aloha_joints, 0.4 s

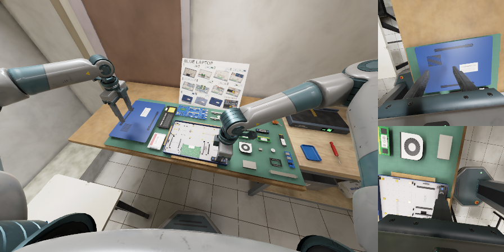R joints 97 30 -115 133 -101 70 22, 416 -114 43, 0 0 -100, -99 14 0, 0. L joints 95 57 -99 100 -89 85 -56, 601 385 119, 0 0 -100, 99 -14 0, 76. Torso joints 725. Base. Camera 130 8 597, 65 5 -76, 8 -100 0
[1.655, 1.002, -1.722, 1.743, -1.547, 1.484, -0.974, 0.60, 1.691, 0.525, -2.014, 2.321, -1.767, 1.221, 0.380, 0.00, 0.725, 0.000, 0.000, 0.000]

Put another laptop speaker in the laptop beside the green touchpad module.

[1.662, 1.006, -1.720, 1.751, -1.544, 1.489, -0.970, 0.60, 1.813, 0.647, -1.988, 2.304, -1.611, 1.241, 0.196, 0.00, 0.724, 0.000, 0.000, 0.000]
